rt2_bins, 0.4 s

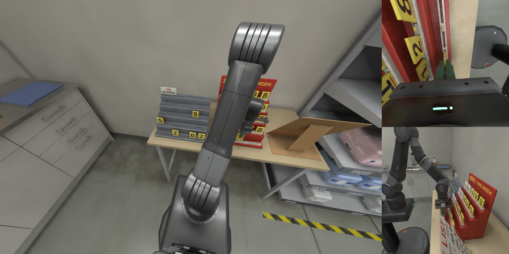R 466 -204 91, 0 0 -100, -100 -1 0, 4. Base. Camera -90 13 702, 67 12 -73, 18 -98 0

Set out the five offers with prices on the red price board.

0 128 128 125 128 128 128 255 128 128 128
